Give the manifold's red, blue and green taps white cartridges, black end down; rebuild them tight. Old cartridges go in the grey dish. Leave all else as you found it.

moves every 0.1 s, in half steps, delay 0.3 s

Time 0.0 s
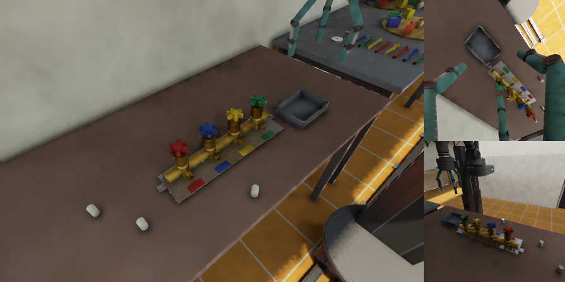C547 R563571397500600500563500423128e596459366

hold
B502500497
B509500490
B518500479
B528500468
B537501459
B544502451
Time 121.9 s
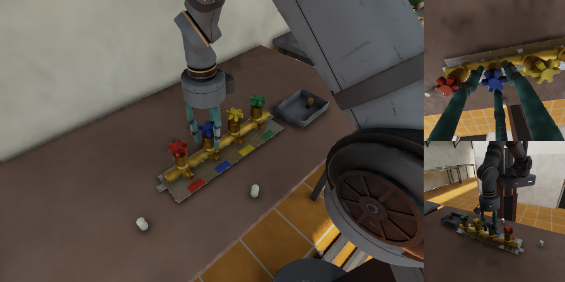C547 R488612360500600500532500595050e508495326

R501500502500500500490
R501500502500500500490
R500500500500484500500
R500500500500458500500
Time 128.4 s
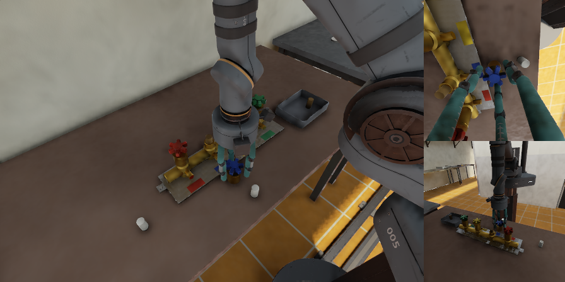C547 R505623339500600500593500464058e509491335

R442464572
R437480580
R444504571
R458526554
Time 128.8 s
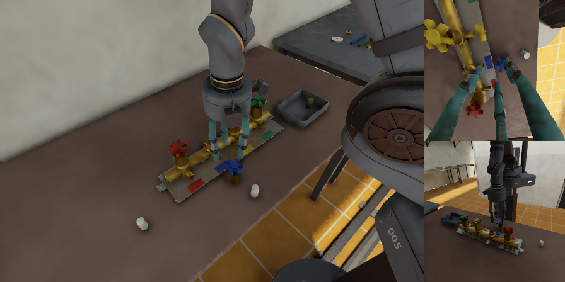C547 R499608347500600500593500464058e517481328

R474538531
R490538513
R498526501
hold
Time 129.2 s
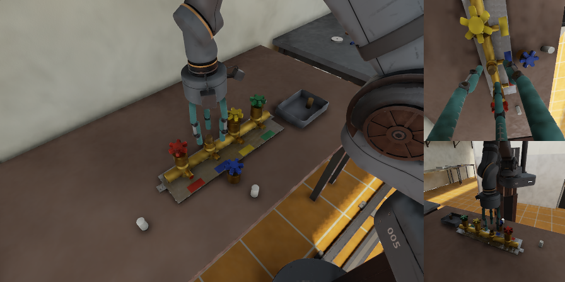C547 R488610360501600499593499464058e513488335

hold
hold
hold
hold
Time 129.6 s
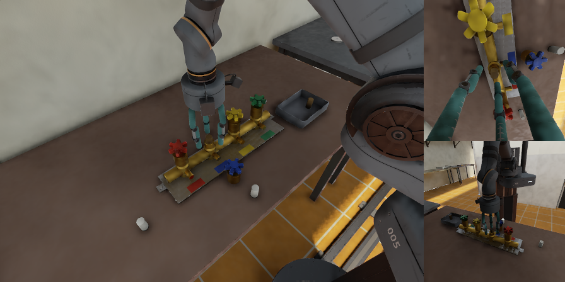C547 R487615360500600500593500464058e510492337

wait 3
R500500500500500500460
R500500500500500500460
R500500500500500500460
R500500500500500500460
R500500500500500500460
R500500500500500500465
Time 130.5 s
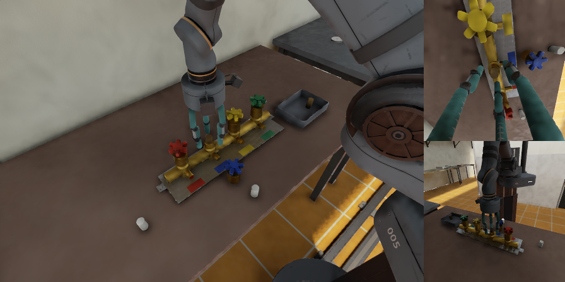C547 R487615360500600500593500464052e511492337

hold
hold
hold
hold
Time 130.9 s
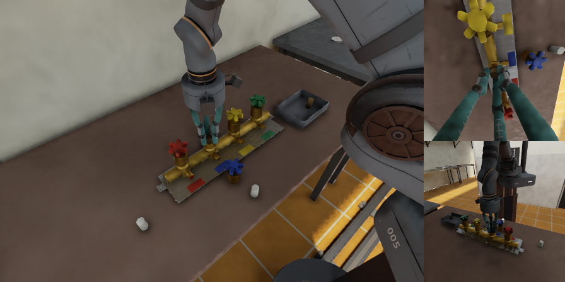C547 R487615360500600500593500464019e511492337

hold
hold
R500486500
R500472500
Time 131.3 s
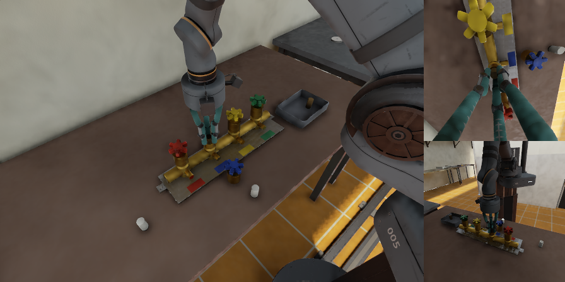C547 R487615360500600500593500464018e511492337

R500454500
R502440499
R508422503503504501500
R518412507500508500500
R539418520499508498500
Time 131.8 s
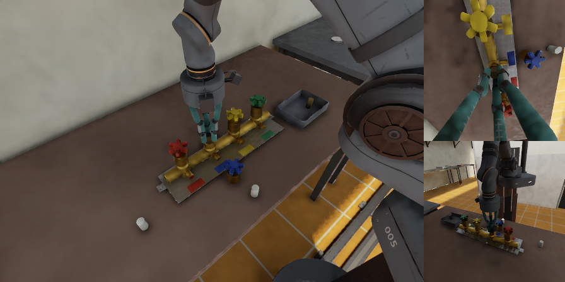C547 R487611360501600499593499464018e512490336

R560428532499508498500
R580452541497510499500
R591474547497510499500
R595492552499510498500
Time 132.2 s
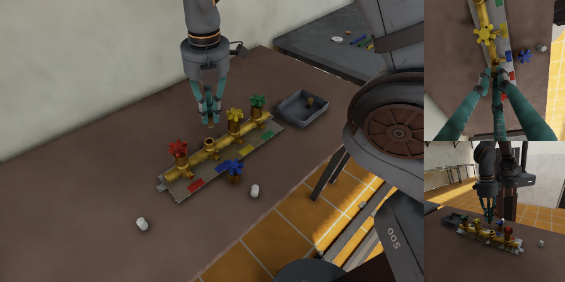C547 R491593363500600501592501460018e521480330

R595498552499510498500
R597500551499508498500
R597500551500508500500
R595500552502510499500
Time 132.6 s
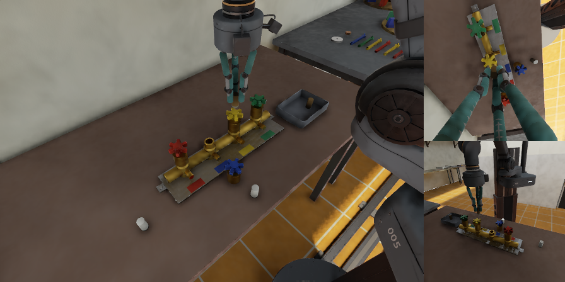C547 R509586373500600500589501454018e535476333

R593500553502510499500
R593500553499508498500
R594502550499508498500
R594510550502510499500
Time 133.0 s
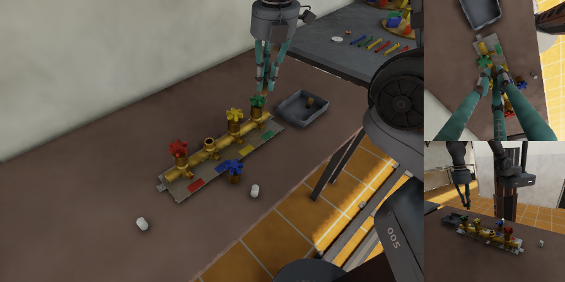C547 R530586384500600500585500448018e547477340

R590522550502510499500
R579546544502510499500
R565570537502508499500
R544588526502508499500
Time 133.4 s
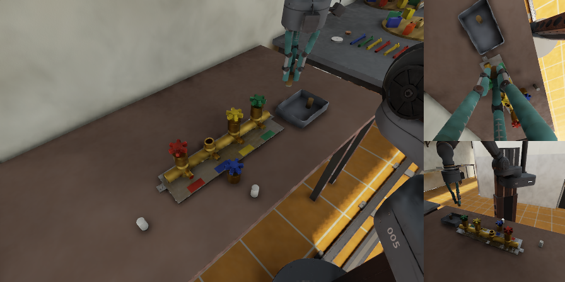C547 R551587395500600500582500442018e558480348

R526592515502508499500
R511574506503506501500
R501550502503504501500
R500524500
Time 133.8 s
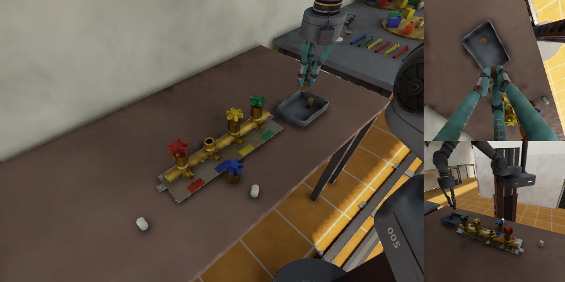C547 R565601403500600499578499437018e567489359

hold
hold
hold
R497522499
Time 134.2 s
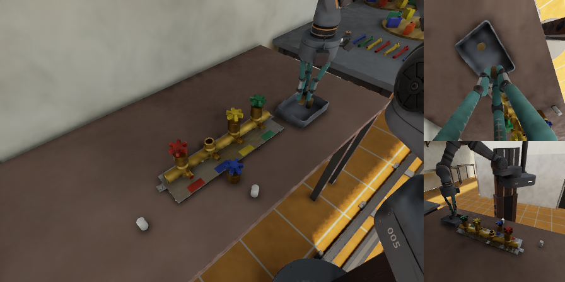C547 R567613405500600500576500434018e568495364

R497544499
R500558500
R501556502
R500540500
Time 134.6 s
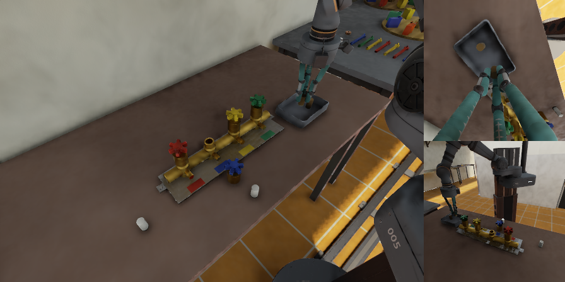C547 R567616404500600500576500434018e567496365

R500522500
R499510498
hold
hold
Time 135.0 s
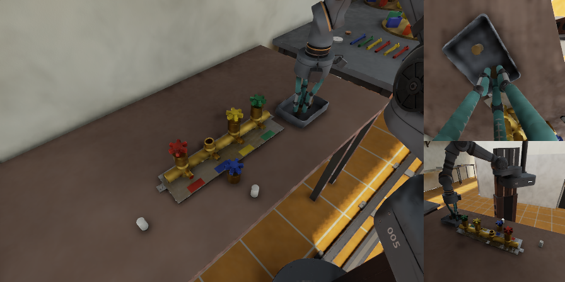C547 R567626404500600500575500434018e567504370

R500502500498500501518
hold
hold
hold
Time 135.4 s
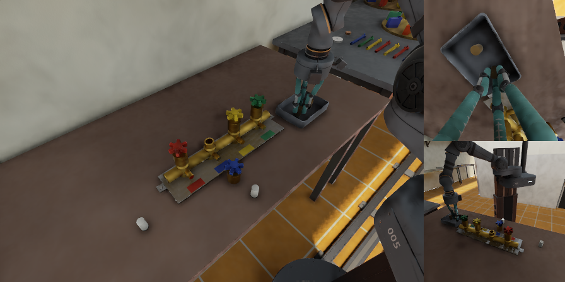C547 R567627404500600500575500434018e567504370

hold
hold
R500486500
R500464500
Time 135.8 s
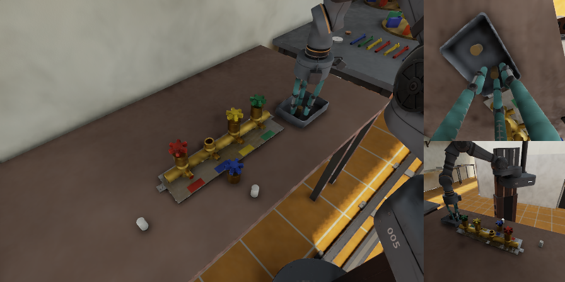C547 R567627404500600500575500434036e568505370

R497436497
R492410492500498500500
R478402481499494498500
R459410468499494498500
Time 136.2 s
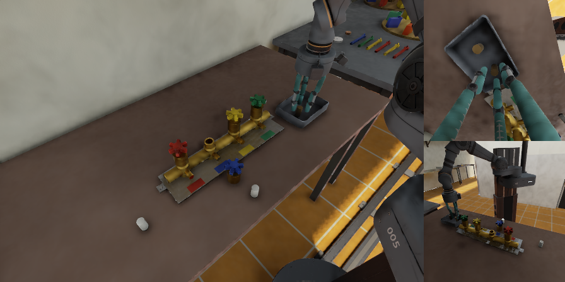C547 R567622404500600500575500434036e568502369

R442430453498494501500
R428454440498494501500
R417476432497494499500
R412490430497494499500
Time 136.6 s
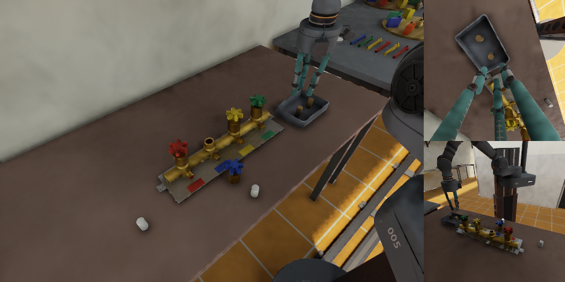C547 R561602399500600501578501437036e564488358

R415498431498494501500
R415500431500494500500
R416500430500494500500
R416500428498494501500
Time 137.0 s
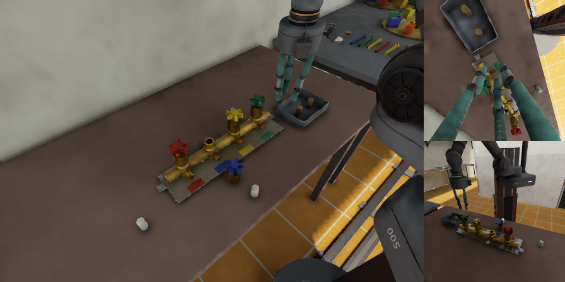C547 R543597385500600501581500441036e554480347

R415502431498494501500
R415500431498494501500
R415500431498494501500
R416500428498494501500
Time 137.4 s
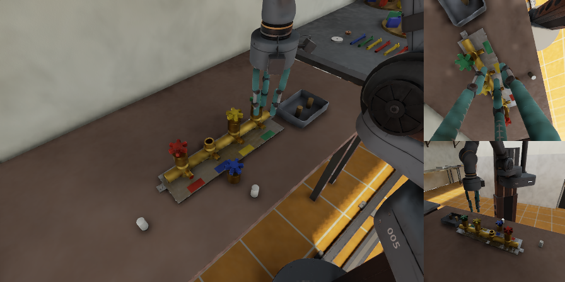C547 R525597369500600501583500444036e541476337

R416500430500494500500
R415500431500492500500
R415500431498494501500
R415500431498494501500
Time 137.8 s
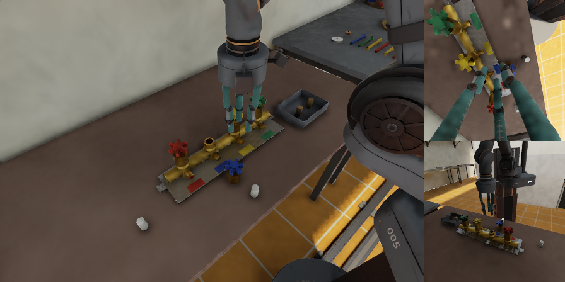C547 R506597354500600500585500448036e529475327

R417500432499494503500
R416500430501494502500
R416500430500494500500
R415500431498494501500
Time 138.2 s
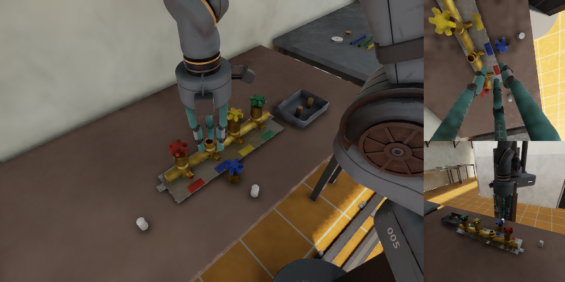C547 R488597338501600500588499452036e517476317

R415502431498494501500
R415502431501494502500
R417512432501494502500
R421528435499494503500
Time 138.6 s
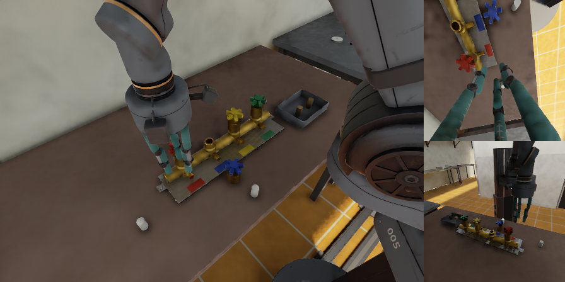C547 R470597323501600500590499456036e505478307

R432552445498494501500
R447574460499494503500
R468578477501494502500
R486562489501496502500
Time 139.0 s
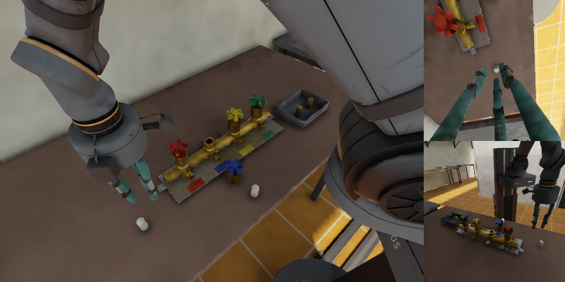C547 R452601308501600500592499460036e493484298

R497536497499498503500
R501514502
hold
R501500502
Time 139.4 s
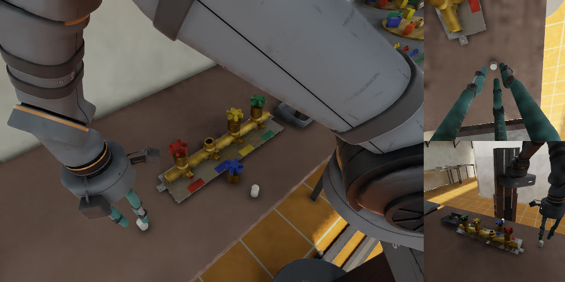C547 R446616303501600500593499463036e481495295

hold
R500508500
R500520500
R498532501
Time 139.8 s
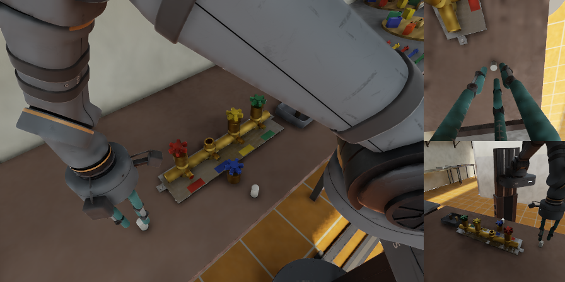C547 R446617303500600500593500464036e481496295

R499540503
R499538503
R500528500
R500516500
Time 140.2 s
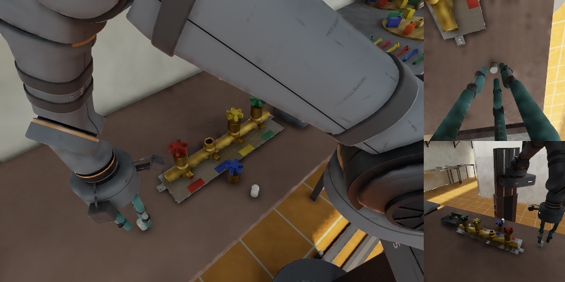C547 R446622304500600500593499463036e479499296

hold
hold
R500500500
hold
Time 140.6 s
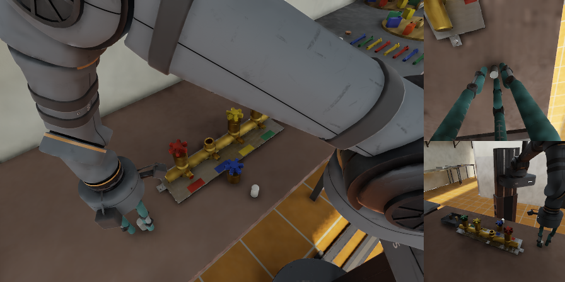C547 R446627304500600500593500463036e477503297

R500500500500500500464
hold
hold
hold
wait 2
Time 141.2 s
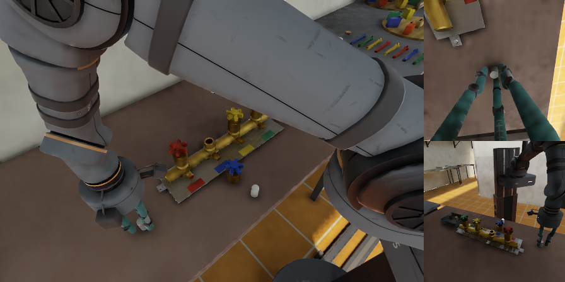C547 R446627304500600500593500463029e477503297

hold
hold
R500488500
R500466500
